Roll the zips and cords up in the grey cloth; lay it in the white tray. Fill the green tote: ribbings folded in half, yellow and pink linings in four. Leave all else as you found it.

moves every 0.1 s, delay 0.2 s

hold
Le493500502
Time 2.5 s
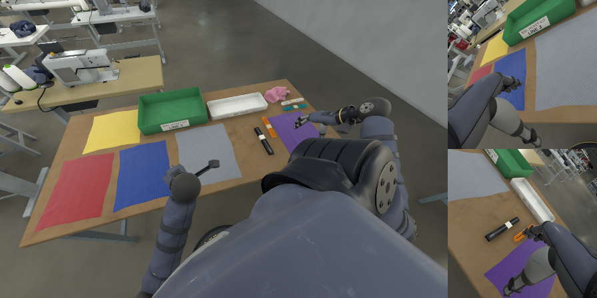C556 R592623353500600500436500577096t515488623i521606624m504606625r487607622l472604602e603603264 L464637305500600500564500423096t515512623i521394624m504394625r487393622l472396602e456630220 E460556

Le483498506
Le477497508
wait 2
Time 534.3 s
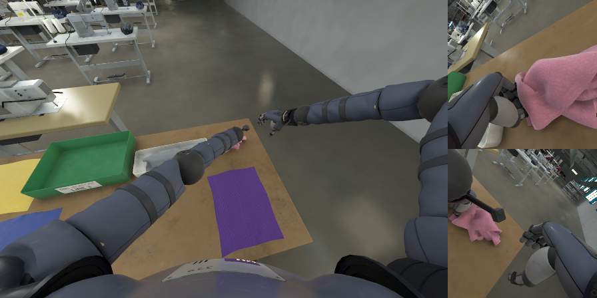C552 R553630384491598515448482583060t515509625i521584626m504585625r487585622l473586609e601536305 L495667384491600496566503425001t515459622i520444624m504441624r487445622l472443609e474588304 E500552

Lt501494498i500504499
L501499499t501492497i500506499m500502500r500501500
Lt502491497i500507498l500501500
Lt502490496m500502500r500501500
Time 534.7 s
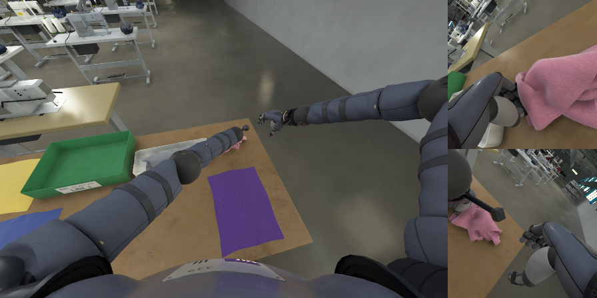C552 R553630384491598515448482583060t515509625i521584626m504585625r487585622l473586609e601536305 L495667384492600496566503425000t515455621i521445624m504444623r488446622l472444609e474588304 E500552

Li499508497r500501500l500502500
Lt502490496m500502499r500502500
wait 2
Lm500502500l500501500
Li500509497
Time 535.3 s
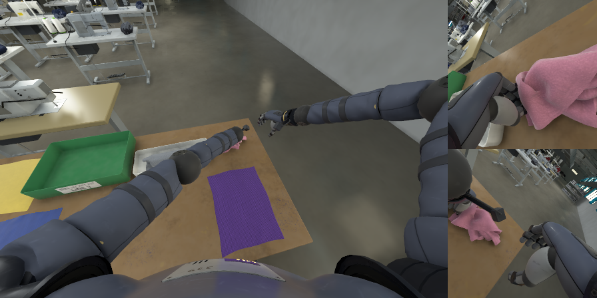C552 R553630384491598515448482583060t515509625i521584626m504585625r487585622l473586609e601536305 L495667384491600496566503425000t515454621i521446625m504447624r488448622l472447609e474588304 E500552

hold
Lt502490496
Lr500501500
Li499509496
Lt500504503i499503500m500502501r500505500l500504500
Li499503501m500502502
Lt500502502m500503501
L500498500t500506501i500496500m500495501r500493499l500492500
L500491499500502500500i500494499m500494500r500492500
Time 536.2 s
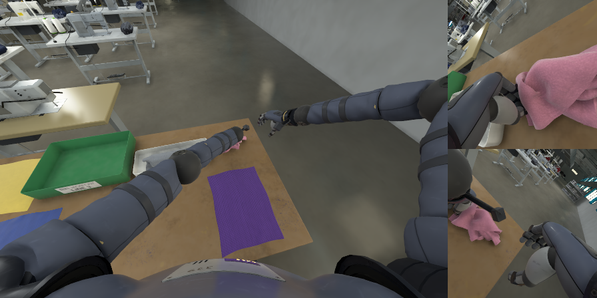C552 R553630384491598515448482583060t515509625i521584626m504585625r487585622l473586609e601536305 L495667384492600496566503425000t515458624i521447626m504448625r487453622l472450609e473588304 E500552

L499482499501505499500t500506500m500494500r500491500
L498476497502508499500t500508500i500492500m500492500r500490500l500493500e454502513
L499477496502510499500t500505500i500496500m500495500r500492500l500494500e459496511
L500484496501512499500t500506500i500495500m500494500r500492500l500493500e467496507
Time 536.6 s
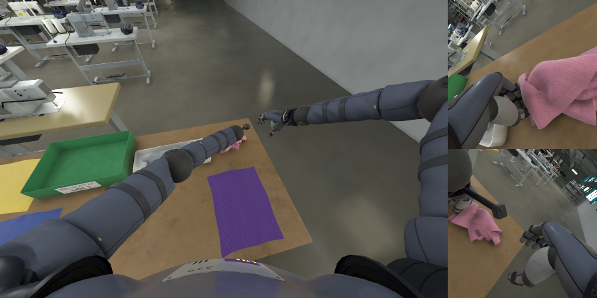C552 R553630384491598515448482583060t515509625i521584625m504585625r487585622l473586609e601536305 L495662383492600498562503422006t515463625i521442625m504443625r487445622l472442609e460590308 E500552

L502491497501513498500t500505500i500496500m500496500r500494500l500494500e473499504
L502494498501513498500
L502495498501514499500t501504500i500497500m500497500r500497500l500496500
L501495499501514499500i500498500
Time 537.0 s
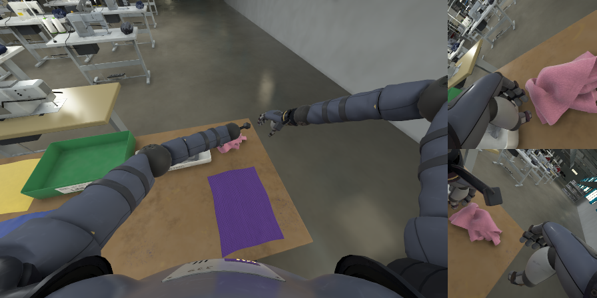C552 R553630384491598515448482583060t515509625i521584625m504585625r487585622l473586609e601536305 L495655382494600502548504412020t514470625i521436625m504436625r487435621l472434609e447589310 E500552

L502496499501513498500t500503500i500497500m500497500r500497500l500497500
L502496500501513498500t500502500r500498500
L502497500501513499500t500503500i500497500m500497500r500497500l500497500
L502497500501513499500t500502500l500498500
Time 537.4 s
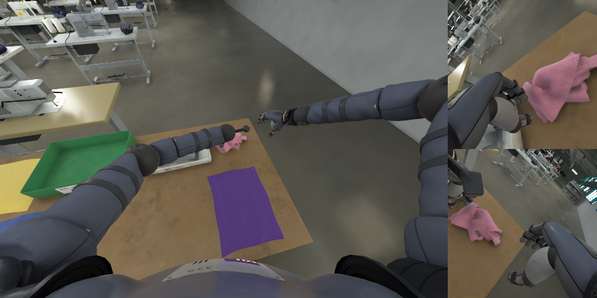C552 R553630384491598515448482583060t515509625i521584626m504585625r487585622l473586609e601535305 L497653382496600504527505404027t515474624i521432625m504432625r487432621l472430609e440589310 E500552

L503498499501514499500t500503500i500498500m500498500r500498500l500498500
L502498500500514499500
L502498500500513499500t500503500i500498500m500498500r500498500l500498500e488494501
L502499500501513499500t500502500i500498500m500498500r500498500l500498500
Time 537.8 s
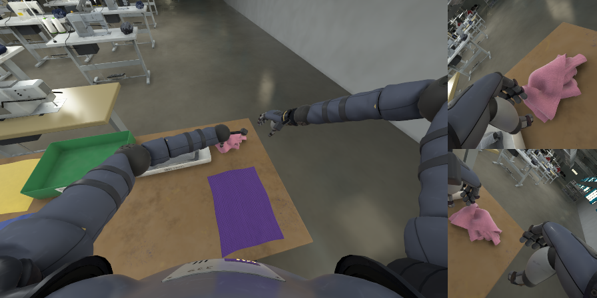C552 R553630384491598515448482583060t515509625i521584626m504585625r487585622l473586609e601535305 L498652382498600506507506400032t515477624i521430625m504430625r487429621l473428609e434588310 E500552

L502499500501513499500t500502500i500497500m500497500r500497500l500497500
L502500500500513499500t500502500
L502500500500514500500
L501500500500514500500
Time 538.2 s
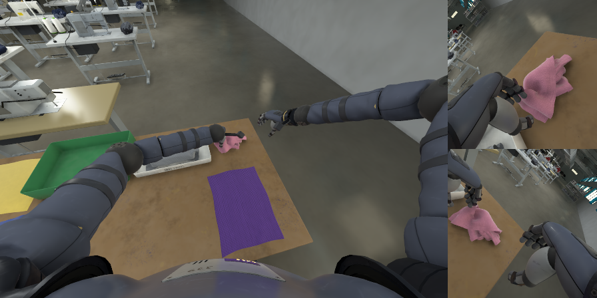C552 R553630384491598515448482583060t515509625i521584625m504585625r487585622l473586609e601535305 L498652382500600507490507401036t515479624i521428625m504428625r487427622l473425609e430586310 E500552

L502500501501513499500
L502500501501513499500
L502501501500513500500
L502501501500513500500
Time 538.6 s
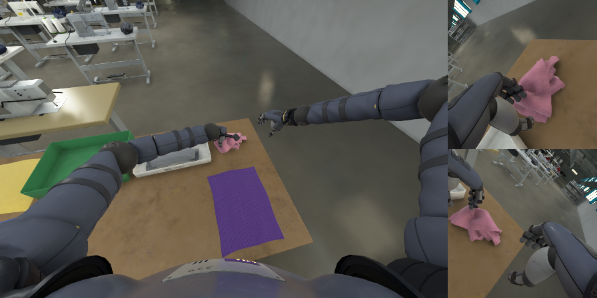C552 R553630384491598515448482583060t515509625i521584626m504585625r487585622l473586609e601535305 L500652382502600507468508406038t515480624i521427625m504427625r487426622l473424609e427585310 E500552

L502503501500514500500m500499500l500499500
L502504501500514500500e499493502
L502504501500513499500e500492503
L502504501500513499500
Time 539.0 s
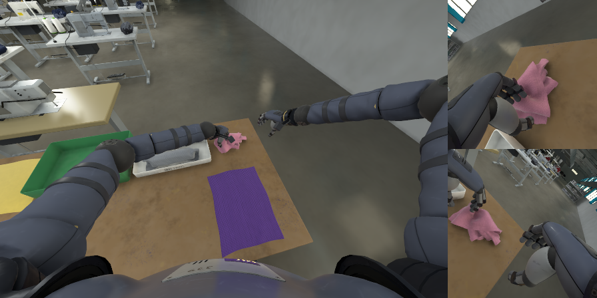C552 R553630384491598515448482583060t515509625i521584625m504585625r487585622l473586609e601535305 L500653383503600507452507413038t515480624i521427625m504426626r487426622l473424609e426583311 E500552

L502506500500514500500t500501500i500499500r500499500
L502507501501514500500
L501512501501512500500
L500519500500509499500
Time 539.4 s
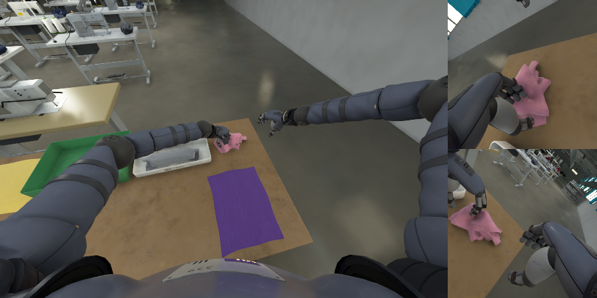C552 R553630384491598515448482583060t515509625i521584625m504585625r487585622l473586609e601536305 L501655383505600506435508424039t515480624i521426625m504426626r487426622l473424609e428581312 E500552

L500523500500506499500
L500521499
L500514500
L500506500
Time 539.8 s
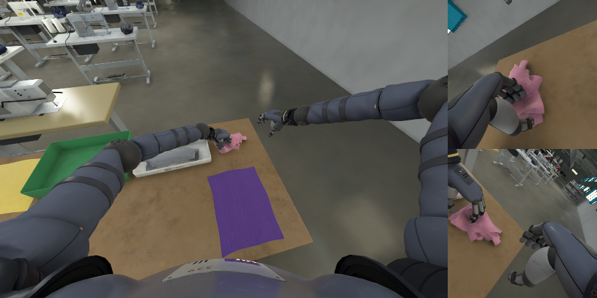C552 R553630384491598515448482583060t515509625i521584626m504585625r487585622l473586609e601536305 L502663383507600506427509432040t515481624i521426625m504426626r487425622l473424609e432587310 E500552

hold
hold
hold
L499502501
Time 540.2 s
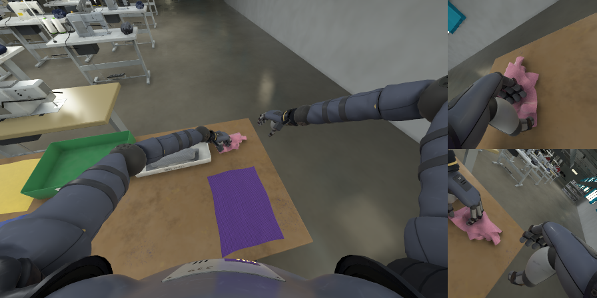C552 R553630384491598515448482583060t515509625i521584626m504585625r487585622l473586609e601536305 L502666383507600506427509432040t515481624i521426625m504426625r487425622l473424609e433588310 E500552

L499503501m501499500
L500503500
L500503500500501501500t500499500m501500500r500503500l500502500
Lt501494500i500503500m500502500r500506500l500506500
L499503499t501489498i500506499m500503499
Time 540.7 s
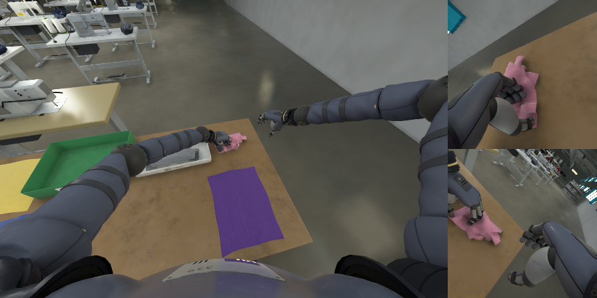C552 R553630384491598515448482583060t515509625i521584626m504585625r487585622l473586609e601536305 L501666384507600506427509433040t515481624i521426625m505425625r487425622l473424609e433588310 E500552

Lt501482496i500509498m499505499
L498503498t501481495i500510498m500506499r500503500l500503500
Lm500506499r500503500
L498501498t501492498i500506499m500506499r500504500l500504500
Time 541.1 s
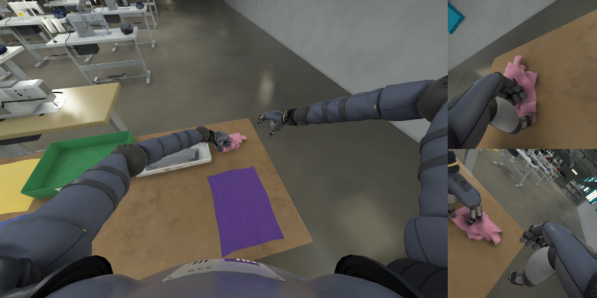C552 R553630384491598515448482583060t515509625i521584626m504585625r487585622l473586609e601536305 L501667383506600506426509433022t516468622i521433624m504429624r487431622l473429609e433588309 E500552

L498500498t501495499i500504499m500505499r500504500l500504500
Li500504500m500504500r500504500l500504500
L499500499t500497500m500503500r500504500l500503500
L499500499t500497500i499503500m500503500l500503500
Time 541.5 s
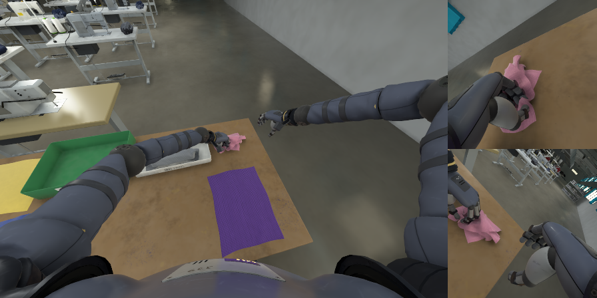C552 R553630384491598515448482583060t515509625i521584625m504585625r487585622l473586609e601536305 L500667382506600506426509433004t517457619i521440623m504436623r487436622l473434610e432588309 E500552

L498500498t500496499i499504499m500504500r500503500l500503500
Lt500496499m500504500r500503500l500503500
Lt500498500r500504500l500503500
Lt500500501i500503500
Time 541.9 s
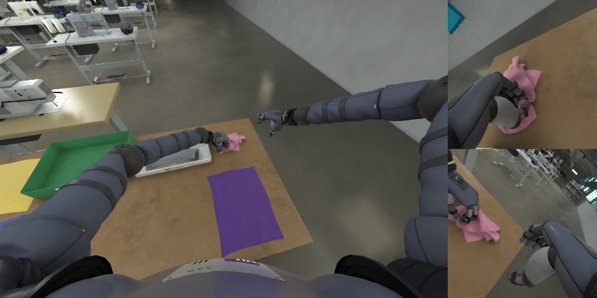C552 R553630384491598515448482583060t515509625i521584626m504585625r487585622l473586609e601536305 L500667382506600506426509433001t517456620i520441623m504438624r487439622l473437610e431588309 E500552

Lt500502501i500502500m500501500l500502500
Lt499504501i500501500r500502500l500502500
Lt499504502m500500501r500502500
Lt499505502i501499501
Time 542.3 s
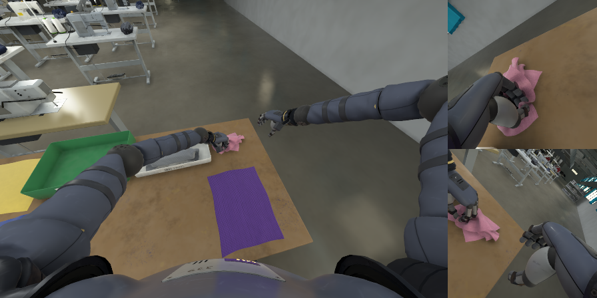C552 R553630384491598515448482583060t515509625i521584626m504585625r487585622l473586609e601536305 L500667382506600506426509433002t516458621i520442624m504440624r487442622l473440610e431588309 E500552

Lt499505502i501498501
Lr500501500l500501500
Lr500501500
Lt500502501
hold
Lt500499500i500501500
L499500500t500498499i500502500m500501500r500501500l499501500
Lt501494498i499504499m500502500
Lt501489496i499506498m500503499
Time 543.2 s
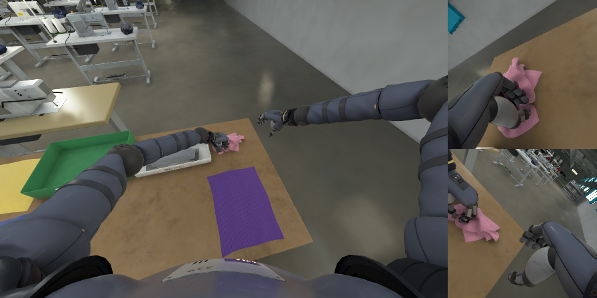C552 R553630384491598515448482583060t515509625i521584626m504585625r487585622l473586609e601536305 L500667382506600506426509433007t515463624i521441625m504440625r487444622l473442609e431588309 E500552

Lt501488496i499506498m500504499
Lt501488496i500507498
Lt501488496m500504499r500501500l500501500
Lt501488495i500508497
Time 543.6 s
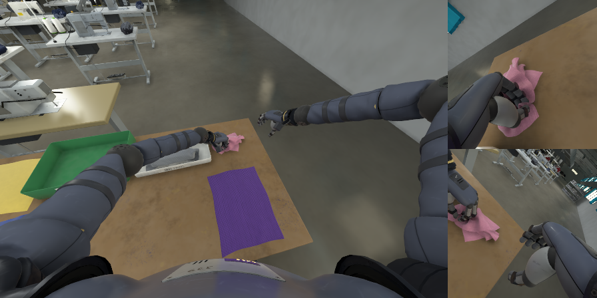C552 R553630384491598515448482583060t515509625i521584626m504585625r487585622l473586609e601536305 L500667382506600506426509433000t516457622i521443624m504443624r487445622l472443609e431588309 E500552

Li500509497m500504499r500502500l500502500
Lt501487495m500504499
hold
L500500499
Li499510496m500504498r500501500l500501500
Lt500487494
hold
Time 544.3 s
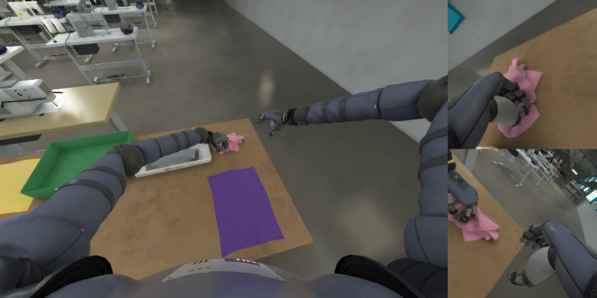C552 R553630384491598515448482583060t515509625i521584625m504585625r487585622l473586609e601536305 L500667382506600506426509433000t517457622i522443625m504444625r487447622l472445609e430588309 E500552

hold
R499501497t500502500i500499500m500499500 L501494500e498493503
R498501495501499501500t500506500i500496500m500498500r500499500 L502487500i499510497
R498502492502498502500t500501500i500499500m500499500 L503478501500500499500
R498501490503498502500t500505500i500497500m500497500r500498500l499499500 L504473500
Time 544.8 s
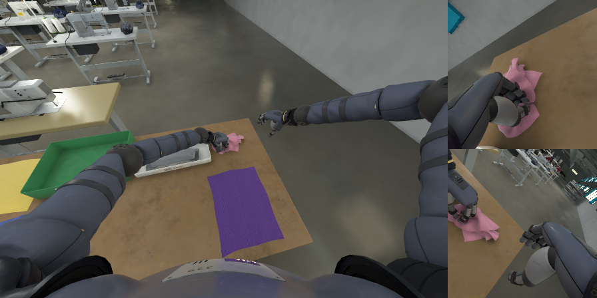C552 R552630383491598515448482583059t515510625i521584626m504584625r487585622l473586609e604538303 L500665382506600506426509433000t517457622i522443625m504445624r487448622l472446609e430586310 E500552

R498501488504498502500t500498500i500501500m500499500r500499500 L503468499501500499500
R498500488504498503500r500499500 L502467497501500499500
R497501487504498503500i500501500r500499500l500499500 L501466496501500498500i499510496
R496501487503498503500t500499500 L501466495502500498500e484481502
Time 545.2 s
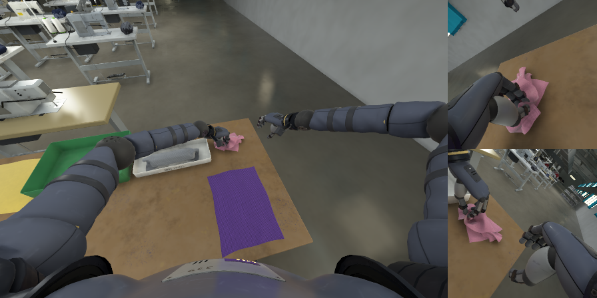C552 R551631379487597519446477581054t515513625i521582626m504582625r487584622l472585609e614549296 L501653382507599507426510433000t517457622i521443625m504445624r487448622l472446609e424579312 E500552

R496502486503497503500i500499500r500499500 L501466494502500498500
R495502487504497502500i501500500r500499500l500499500 L501467493502500497500
R495503487504498502500t500505500i500498500m500498500 L501467492502500497500
R496503486503498503500t500501500i500499500m500499500r500499500 L501467491502500498500
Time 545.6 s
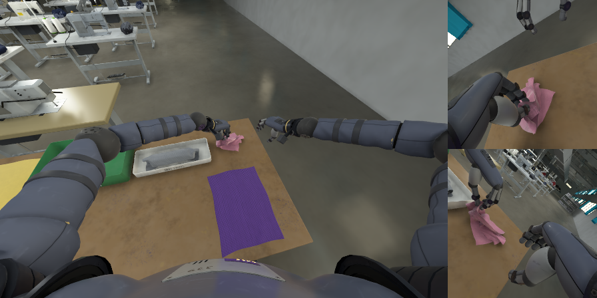C552 R550631374483596524444471577056t515511625i521582626m504582625r487583622l472585609e619557290 L502639380510599510427514433000t517457622i521443625m504445624r487448622l472446609e417572312 E500552

R496503486503497503500t500503500i500498500m500498500 L501467491502500498500
R495503487503497503500t500500499i500499500r500499500l500499500 L500467491502500497500
R494504487503498503500t500499500 L501467491502500497500e487485497
R494504487503498503500t500501500i500499500r500499500 L501467491502500497500
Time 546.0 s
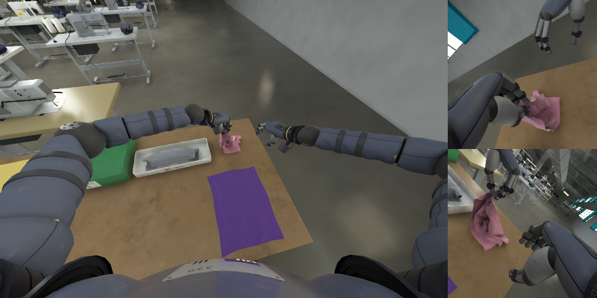C552 R548632368478594528442465574052t515514625i521581626m504581625r487582622l473584609e623564284 L502625376514598513428519434000t517457622i521443625m504445624r487448622l472446609e411567311 E500552

R495504486503497502500t500499500 L500468490502500498500
R495504487503497502500t500501500m500499500r500499500 L499468489502500498500
R494505487503498503500 L498468488502500497500m501504499
R494505488503498503500r500499500l500499500 L498469488502501497500
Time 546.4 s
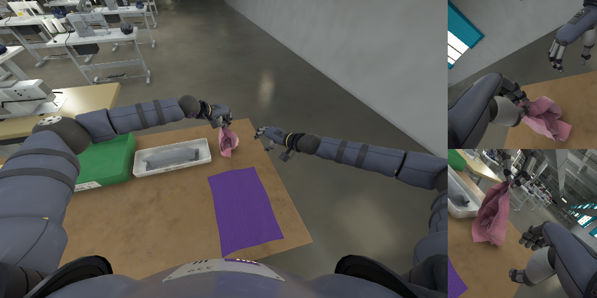C552 R545634363474591531441460570051t515514625i521580626m504580625r488581622l473583609e625570279 L503611372518597517429524434000t517457622i521443625m504445624r487448622l472446609e406562309 E500552

R495504489502498502500 L498472489502501497500
R496503491502498502500 L499477491502500498500i499511496l500501500e493489497
R497503493 L499483493
R498502495501499501500 L499488495501500499500
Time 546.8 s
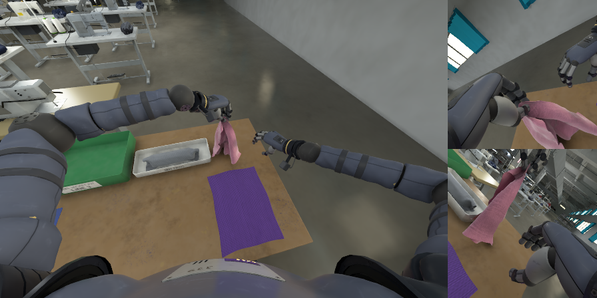C552 R543636358470589534440455566050t515514625i521580626m504579625r488580622l473582609e626576274 L502598367522596520429529436000t517457622i521443625m504445624r487448622l472446609e401558307 E500552

R499501498 L500494497
Lr500501500
L500500500
L500500500
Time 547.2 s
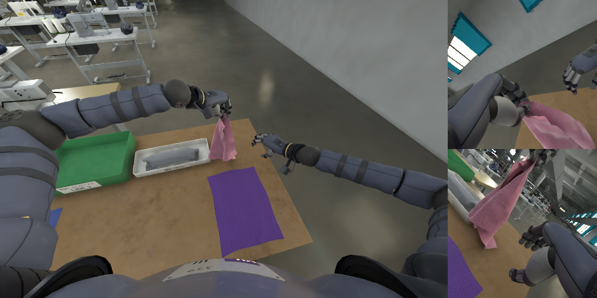C552 R542637356468588534440453565050t515514625i521580626m504579625r488580622l473582609e626577273 L502594366523595521430531436000t517457622i521443625m504445624r487448622l472447609e400556307 E500552

hold
hold
hold
hold
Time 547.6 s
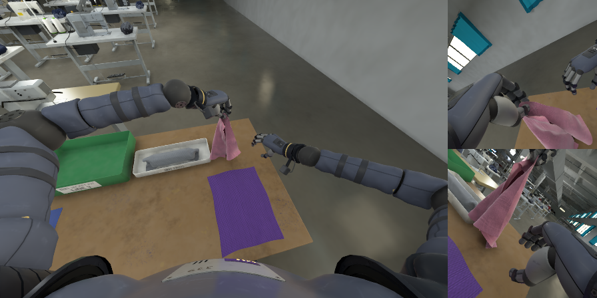C552 R542637356468588534440453565050t515514625i521580626m504579625r488580622l473582609e626577273 L502594366523595521430531436000t517457622i521443625m504445624r487449622l472447609e400556307 E500552

hold
hold
hold
hold
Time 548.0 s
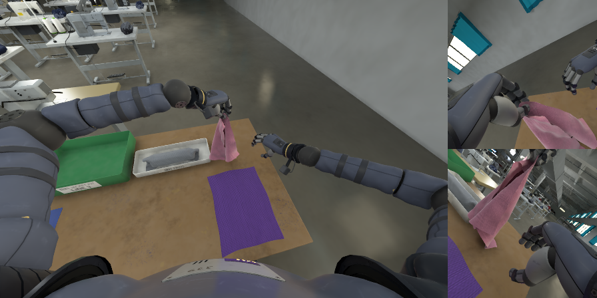C552 R542637356468588534440453565050t515514625i521580626m504579625r488580622l473582609e626577273 L502594366523595521430531436000t517457622i521443625m504445624r487449622l472447609e400556307 E500552

hold
hold
hold
hold
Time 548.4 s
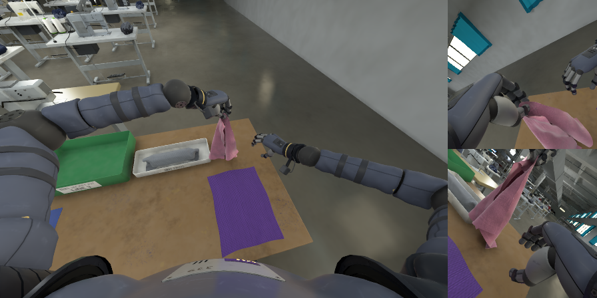C552 R542637356468588534440453565050t515514625i521580626m504579625r488580622l473582609e626577273 L502594366523595521430531436000t517457622i521443625m504445624r487449622l472447609e400556307 E500552

hold
hold
hold
hold
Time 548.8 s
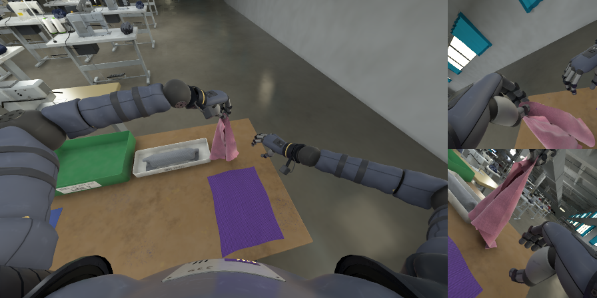C552 R542637356468588534440453565050t515514625i521580626m504579625r488580622l473582609e626577273 L502594366523595521430531436000t517457622i521443625m504445624r487449622l472447609e400556307 E500552

hold
hold
hold
hold
hold
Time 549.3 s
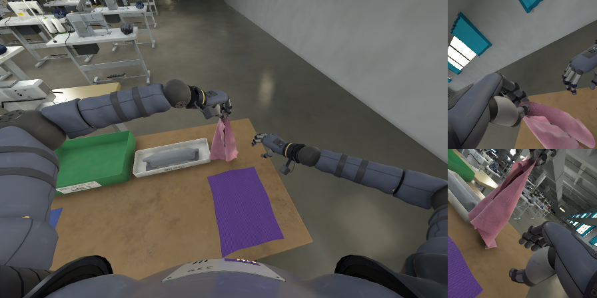C552 R542637356468588534440453565050t515514625i521580626m504579625r488580622l473582609e626577273 L502594366523595521430531436000t517457622i521443625m504445624r487449622l472447609e400556307 E500552

hold
hold
hold
hold
hold
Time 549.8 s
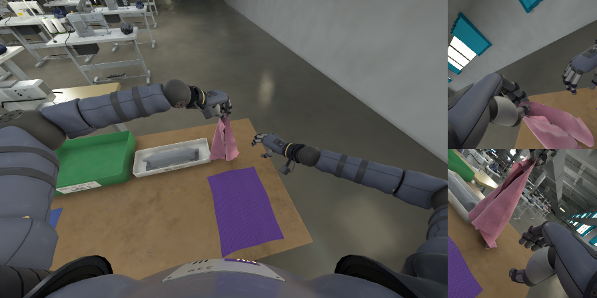C552 R542637356468588534440453565050t515514625i521580626m504579625r488580622l473582609e626577273 L502594366523595521430531436000t517457622i521443625m504445624r487449622l472447609e400556307 E500552

hold
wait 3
R499500501498500501500i500499500
R498499502495499501500r500499500l500499500
R497499504492498502500t500501500m500499500
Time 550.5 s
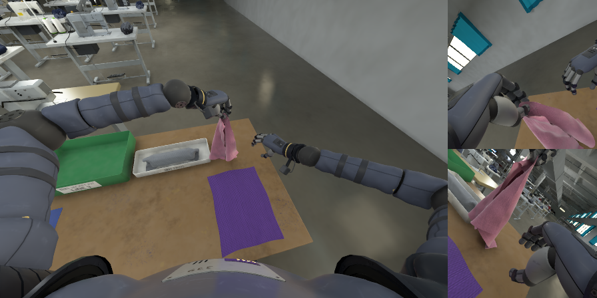C552 R542637356468588534440453565050t515514625i521580626m504579625r488580622l473582609e626577274 L502594366523595521430531436000t517457622i521443625m504445624r487449622l472447609e400556307 E500552

R496498505489498503500r500498500l500498500
R496498506488499503500t500505500i500497500m500498500l500499500
R497498506487500503500t500502500i500498500l500499500
R496499505487499504500t500504500i500497500m500498500r500499500
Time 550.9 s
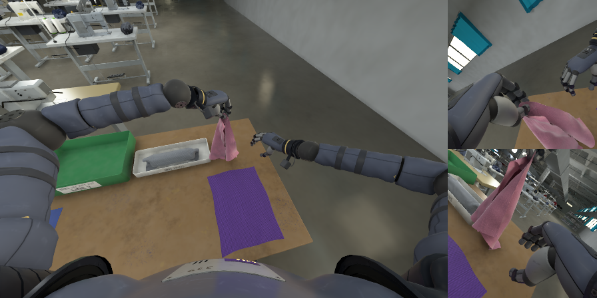C552 R540636358464591522440460569049t515515625i521579626m504579625r488579622l473581609e623564284 L502594366523595521430531436000t517457622i521443625m504445624r487449622l472447609e400556307 E500552

R496499505487499504500t499500500i500499500m500499500r500499500l500499500
R496500505487500504500
R496500505487501504500m500499500r500498500l500498500
R496500504487500504500r500499500e477484519
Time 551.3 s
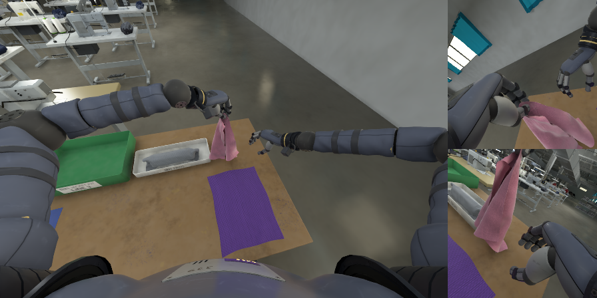C552 R538636359458591504442470576043t515518625i521576626m504577625r488578622l473580609e614549296 L502594366523595521430531436000t517457622i521443625m504445624r487449622l472447609e400556307 E500552

R495500504488500504500t500501500i500499500r500498500e480489515
R495501504488501504500m500499500e483494512
R495501504487502505500l500499500e485497510
R495501503487502505500i500499500m500499500e486502510
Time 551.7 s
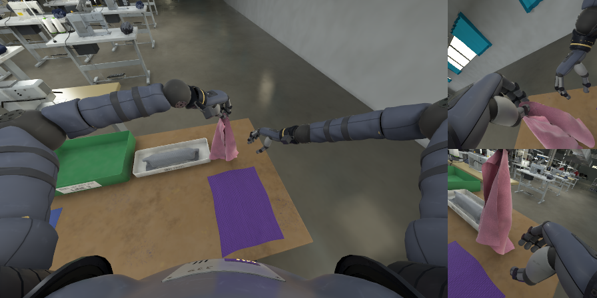C552 R536635361452587488444480581043t515518625i521576626m504576625r488576622l473578609e605544303 L502594366523595521430531436000t517457622i521443625m504445624r487449622l472447609e400556307 E500552

R495501503488502505500t500501500r500499500l500498500e487503509
R495502502488502505500t501506499i500497499m500498499e491506506
R494501502488502506500t500501500i500499500m500499500r500498500e491508506
R494502502488503506500t500505500i500497500m500498500e492509505
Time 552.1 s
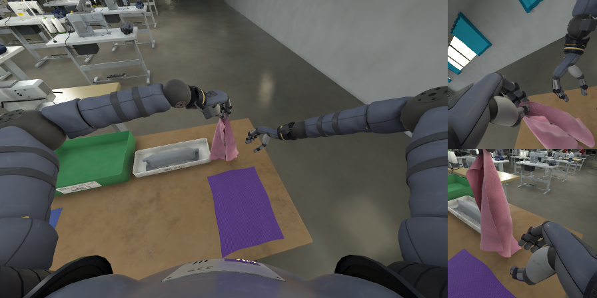C552 R534636362446580474448492585041t515519625i521575626m504575625r488575622l473577609e600545307 L502594366523595521430531436000t517457622i521443625m504445624r487449622l472447609e400556306 E500552

R494503502488503505500t500499500i500499500r500498500l500498500e495511503
R493503502489504505500t500504500i500498500e496513503
R494504501489504506500t500500499e496514502 Le500502500
R494504501490503505500t500499500m500499500r500499500e495514503
